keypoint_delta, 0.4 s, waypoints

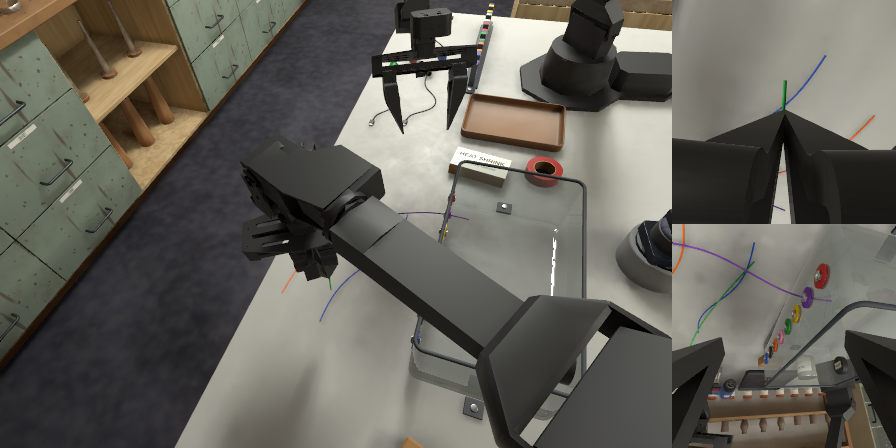R 104 406 498, 3 75 -66, 100 -4 0, 66. L -49 457 278, 14 99 4, -99 15 -7, 0. Camera 561, -6 79 61, 100 8 0

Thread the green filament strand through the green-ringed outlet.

R499500499 L508503530555486529547475544
